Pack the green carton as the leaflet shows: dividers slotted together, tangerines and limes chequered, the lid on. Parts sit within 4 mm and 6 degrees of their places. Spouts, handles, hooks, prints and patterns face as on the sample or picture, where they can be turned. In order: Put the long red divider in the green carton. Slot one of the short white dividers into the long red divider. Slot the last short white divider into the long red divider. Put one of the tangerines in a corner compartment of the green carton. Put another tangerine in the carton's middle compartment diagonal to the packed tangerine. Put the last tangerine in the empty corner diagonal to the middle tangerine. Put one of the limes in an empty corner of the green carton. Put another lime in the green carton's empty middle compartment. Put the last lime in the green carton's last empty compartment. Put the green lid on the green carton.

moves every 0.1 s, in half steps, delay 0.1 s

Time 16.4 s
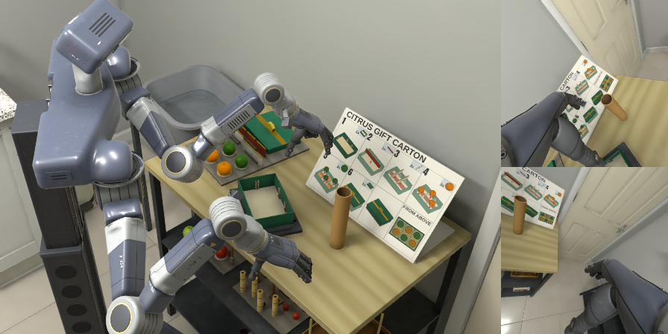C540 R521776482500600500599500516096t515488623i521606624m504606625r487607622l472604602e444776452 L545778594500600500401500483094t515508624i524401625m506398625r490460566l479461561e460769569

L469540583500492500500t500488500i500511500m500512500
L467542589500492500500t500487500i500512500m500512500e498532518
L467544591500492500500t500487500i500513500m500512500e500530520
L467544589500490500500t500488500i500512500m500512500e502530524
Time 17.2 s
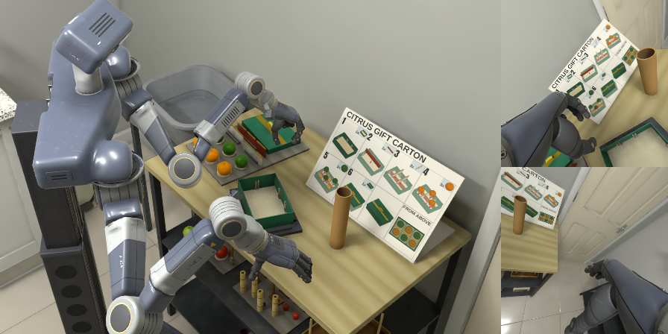C540 R521775482500600500599500516096t515488623i521606624m504606625r487607622l472604602e444776452 L531797632500600500404500471033t515479624i524433625m506429625r490460566l479461559e460783579

L467544589500490500500t500490500i500505500m500505500
L467544587500492500500t500496500m500505500e508520535
L467544587500492500500t500496500e510516535
L465544589500490500500t500498499i500502499m500502499e510518539
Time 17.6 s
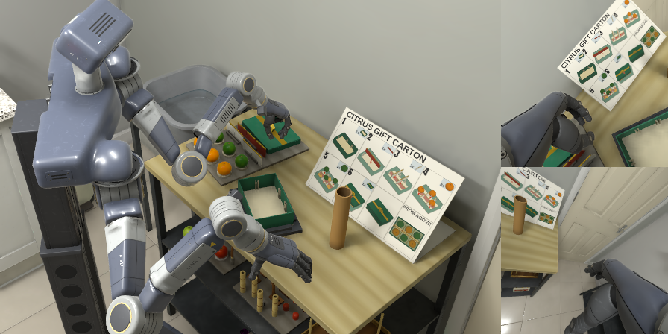C540 R521775483500600500599500516096t515488623i521606624m504606625r487607622l472604602e444776452 L525807652500600500407500464017t515470625i524439626m506437626r490460566l479461559e461788587

L465544589500490500500t501489497i499505498m500505498r500500498l500499499e510518543
L467544589500492500500t500497499i500501499m500502499r499500500l500499500e511514545
L467544589502492500500t500493498i499503499m500504499r500500499l500500499e511512547
L467544589502490498500t501489497i499505499m500505498r500500497l500500497e509512549
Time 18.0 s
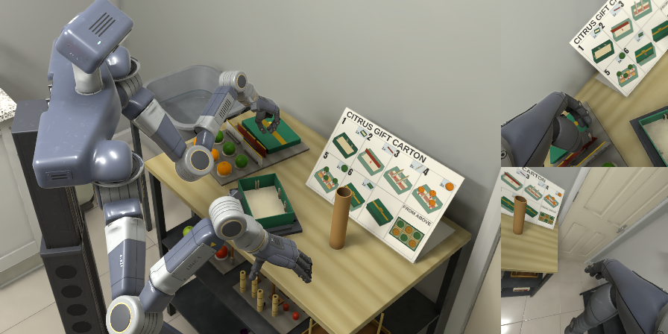C540 R521775483500600500599500516096t515488623i521606624m504606625r487607622l472604602e444776452 L517817672499600500409499458007t516464623i523442624m506442624r490460565l479460559e464792597

L467544587500490498500t501487496i499506499m500506498l501500497e509510551
L467542587500492500500t499508503i501495502m500496502r500500502l500500502e510506555
L467544589500492500500t499511504i501494502r500500502l500500502e508506559
L469546583500492500500r500500502e504506555
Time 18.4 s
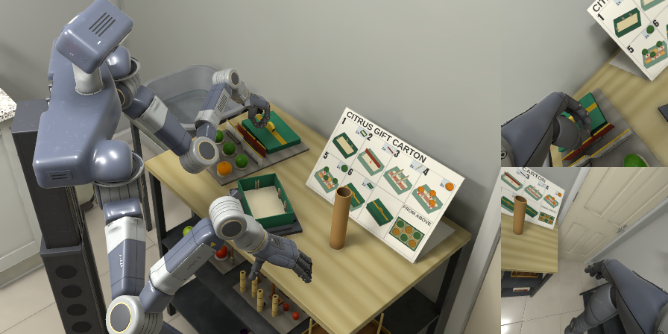C540 R521775483500600500599500516096t515488623i521606624m504606625r487607622l472604602e444776452 L511827691500600500412499452002t515460623i523443625m506443624r490460564l479461558e466794609

L472548574502492498500r500500501l500500501e501506548
L478552554502492498500t500501500e495508534
L487556527500494500500e488512515
L495542508500496500500e490512503
